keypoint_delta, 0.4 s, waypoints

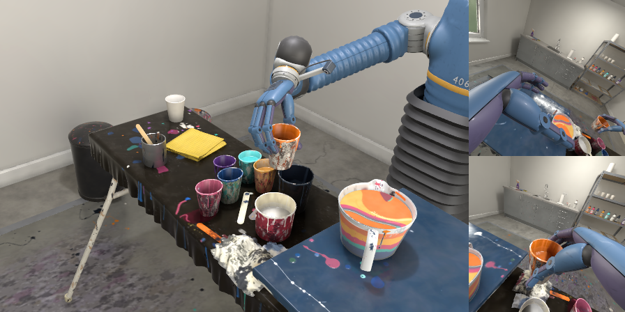R 127 518 878, 18 84 -51, -74 -22 -63, 71, tips 15 -4 143, 23 83 142, 6 82 142, -10 78 137. L 596 296 760, -90 40 20, 20 -5 98, 116, tips 15 27 139, 23 -111 142, 6 -111 142, -11 -111 137. Camera 809, 2 53 85, 100 -3 0

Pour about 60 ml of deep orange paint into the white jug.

R610477442452519528487522536t500505501i500494499m500497499r500501500 L500500500500501499500501499
